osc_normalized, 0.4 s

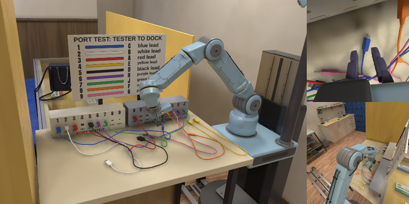R 555 -33 37, -34 -15 -93, -94 5 33, 25. Base. Camera 1057 973 599, -39 -84 -38, -91 41 5

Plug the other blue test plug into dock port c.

[-0.005, 0.010, 0.025, -0.074, -0.432, -0.003, 0.31, 0.000, 0.000, 0.000]
